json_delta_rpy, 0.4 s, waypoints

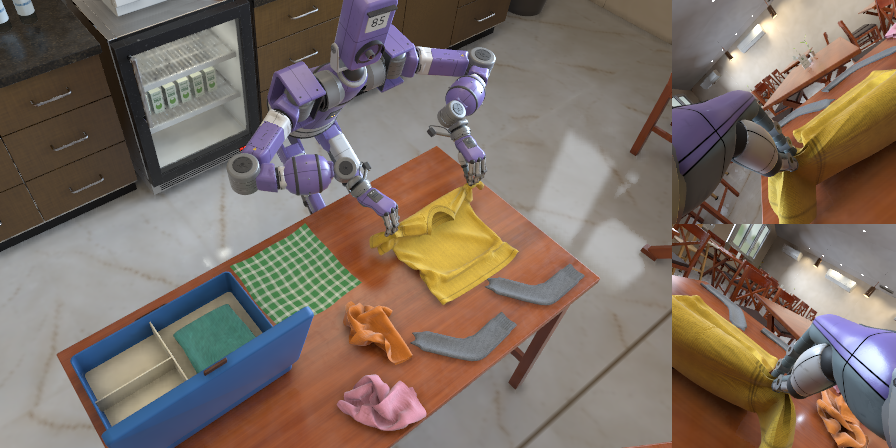R 566 -185 110, 44 8 -89, 88 17 45, 0, tips 16 41 125, 22 52 126, 5 49 126, -12 47 122. L 566 147 110, 44 -9 -89, -88 18 -45, 0, tips 17 -37 126, 22 -51 126, 9 -51 126, -12 -47 122. Base. Camera 1343 -1045 1486, -49 41 -77, 61 79 3

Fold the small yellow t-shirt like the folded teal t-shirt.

{"right": {"position": {"x": -39.5, "y": -0.3, "z": -37.1}, "rotation": {"roll": -1.0, "pitch": 4.0, "yaw": 2.3}, "thumb": {"thumb_x": 3.7, "thumb_y": 33.8, "thumb_z": -18.2}, "index": {"index_x": -2.9, "index_y": -20.1, "index_z": -10.2}, "middle": {"middle_x": 0.5, "middle_y": -12.0, "middle_z": -6.8}, "ring": {"ring_x": 0.0, "ring_y": 0.7, "ring_z": 0.0}}, "left": {"position": {"x": -40.1, "y": 0.5, "z": -37.2}, "rotation": {"roll": 0.5, "pitch": 4.1, "yaw": -2.3}, "thumb": {"thumb_x": 2.6, "thumb_y": -38.7, "thumb_z": -19.0}, "index": {"index_x": -3.4, "index_y": 20.6, "index_z": -10.0}, "middle": {"middle_x": -3.8, "middle_y": 10.6, "middle_z": -5.8}, "ring": {"ring_x": 0.0, "ring_y": -0.5, "ring_z": -0.1}}}
